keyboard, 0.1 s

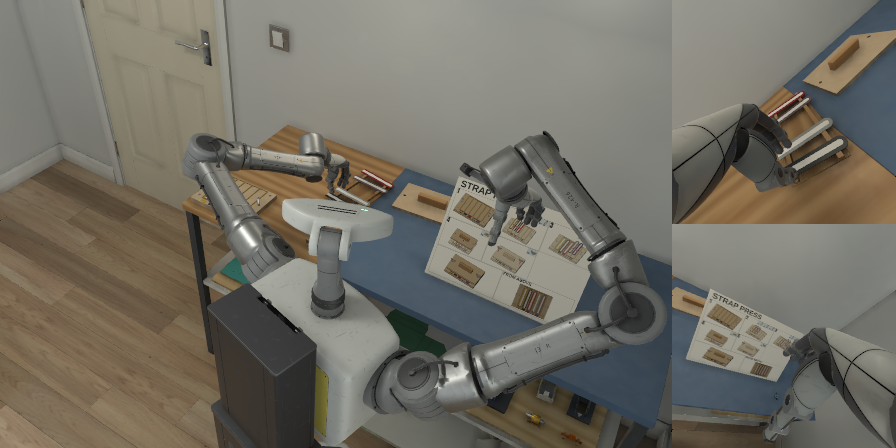R 413 854 1008, -1 100 -1, 77 1 64, 104, tips 9 -10 133, 25 112 135, 7 113 135, -11 113 131. L 48 1187 1583, 1 100 2, -63 2 -77, 30, tips 15 -28 134, 25 -74 135, 7 -74 135, -10 -44 71. Base. Camera 1258, 2 65 76, 100 -4 0

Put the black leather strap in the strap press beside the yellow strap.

L> d1 f3
